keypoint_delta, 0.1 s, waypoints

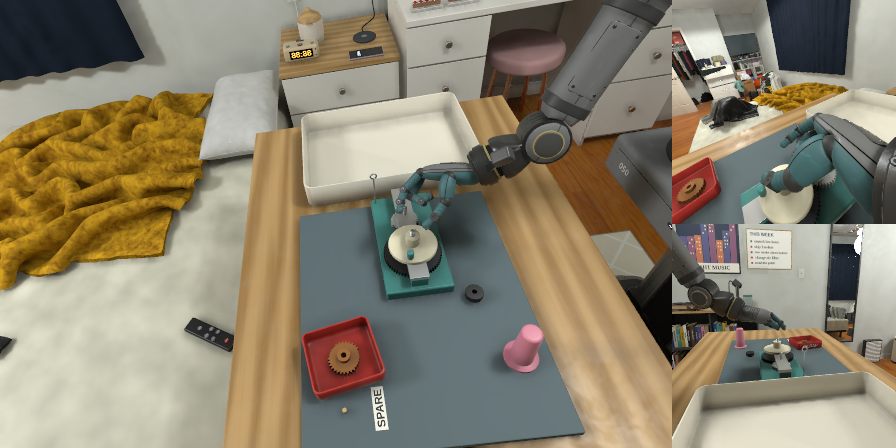R 59 497 441, -58 58 -58, -70 1 71, 26, tips 13 13 104, 13 65 105, 5 36 62. Base. Camera 634, -10 75 66, 99 14 0

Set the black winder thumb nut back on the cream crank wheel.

R500474499504499497498500504t500500500i500500500m500500500 B500500500
